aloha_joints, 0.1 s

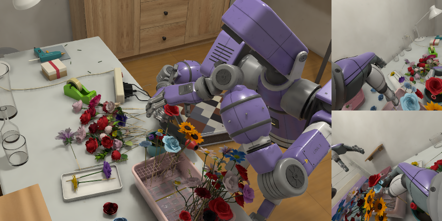R joints -15 23 51 137 119 -54 15, 310 -257 901, 25 94 -23, 97 -25 4, 0, tips 15 40 124, 23 54 126, 7 56 125, -10 40 64. L joints 117 7 -54 114 61 -88 56, 425 -161 1051, 0 -30 -95, -73 66 -20, 96, tips 15 12 123, 21 -106 124, 4 -106 125, -13 -107 122. Torso joints 303. Base. Camera 1058 392 1737, -58 -52 -63, -70 71 6
[2.036, 0.126, -0.943, 1.989, 1.062, -1.542, 0.982, 1.00, 0.015, 0.012, 0.123, 0.021, -0.106, 0.124, 0.004, -0.106, 0.125, -0.013, -0.107, 0.122, -0.269, 0.407, 0.890, 2.388, 2.071, -0.946, 0.261, 0.00, 0.015, 0.040, 0.124, 0.023, 0.054, 0.126, 0.007, 0.056, 0.125, -0.010, 0.040, 0.064, 0.303, 0.000, 0.000, 0.000]

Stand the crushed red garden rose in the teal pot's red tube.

[2.036, 0.126, -0.943, 1.989, 1.062, -1.541, 0.982, 1.00, 0.015, 0.012, 0.123, 0.021, -0.106, 0.124, 0.004, -0.106, 0.125, -0.013, -0.107, 0.122, -0.261, 0.391, 0.877, 2.371, 2.060, -0.959, 0.210, 0.00, 0.015, 0.043, 0.124, 0.023, 0.053, 0.125, 0.006, 0.054, 0.125, -0.010, 0.040, 0.064, 0.303, 0.000, 0.000, 0.000]
